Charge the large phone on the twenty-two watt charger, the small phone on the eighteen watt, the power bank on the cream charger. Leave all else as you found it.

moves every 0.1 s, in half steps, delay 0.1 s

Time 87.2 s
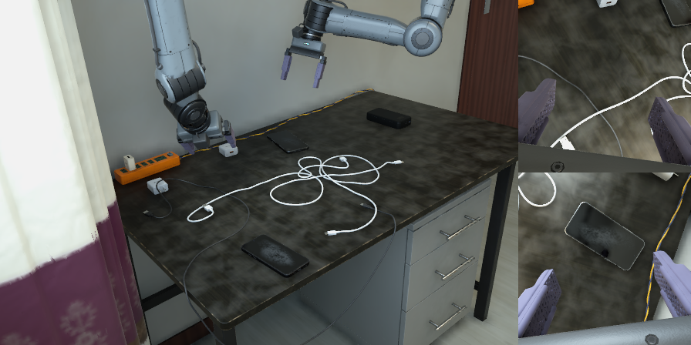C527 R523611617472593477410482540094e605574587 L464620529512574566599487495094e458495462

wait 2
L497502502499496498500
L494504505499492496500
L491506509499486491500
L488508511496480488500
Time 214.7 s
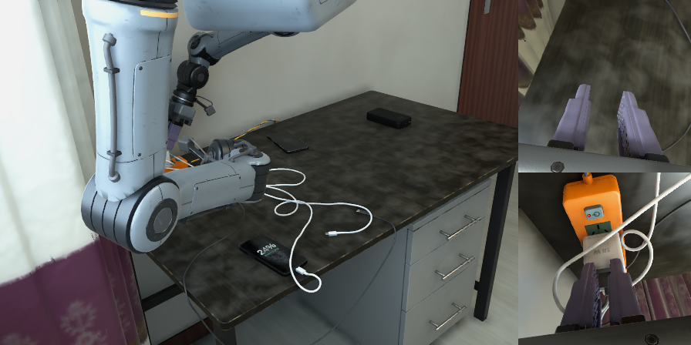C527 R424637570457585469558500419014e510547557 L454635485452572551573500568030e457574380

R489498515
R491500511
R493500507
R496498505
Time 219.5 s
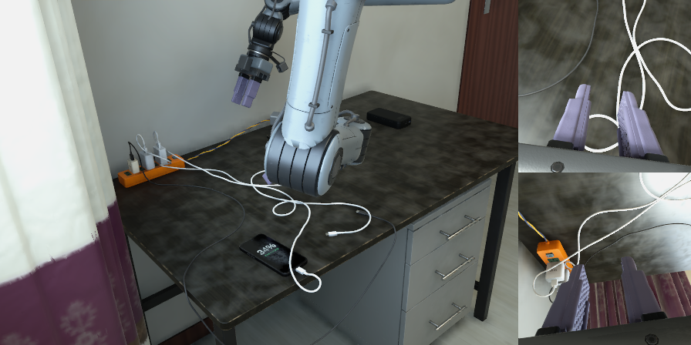C527 R482611578460585465566500425035e582539599 L502635515448572546566500575030e515574410

B459443516
B458443516
B459444515
B460445515
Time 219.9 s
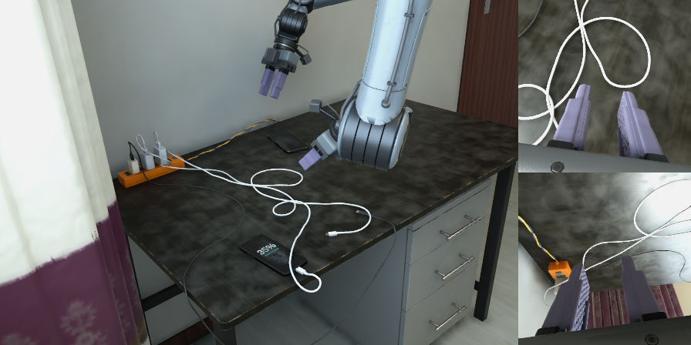C527 R504611596462585463570500428035e605539624 L527635533445572543561500579030e550574432

B461447515
B463449514
B465452513
B468456513
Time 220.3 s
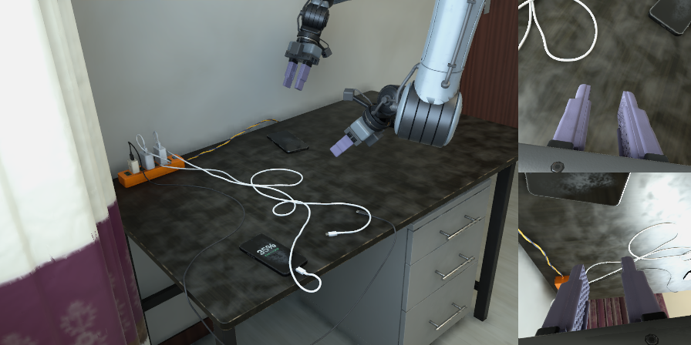C527 R519611609464585462572500431035e617539639 L545635548444572541558500581030e568574445

B470460512
B473463510
B477468509
B480473508
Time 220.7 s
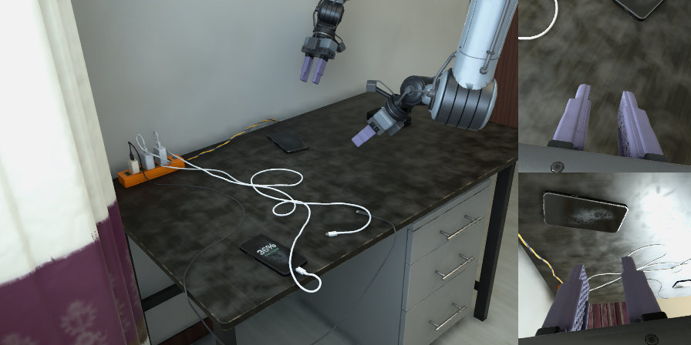C527 R534611623465585460575500434035e631539658 L562635562442572538555500584030e591574462

B483478506
B487483504
B492489503
B496494502
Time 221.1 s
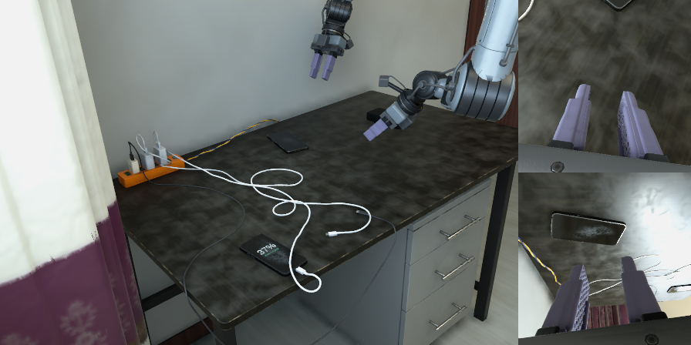C527 R540611629466585460576500435035e636539665 L569635569441572537554500584030e599574468

hold
hold
hold
hold
